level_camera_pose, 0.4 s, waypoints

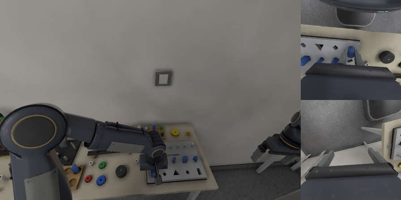R 495 506 257, 0 100 0, -99 0 10, 110. L 12 601 249, 0 100 0, -100 0 -7, 21. Base. Camera 659, 0 60 80, 100 0 0
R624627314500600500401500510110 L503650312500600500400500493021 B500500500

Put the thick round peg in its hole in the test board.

L503652312500600500400500493031
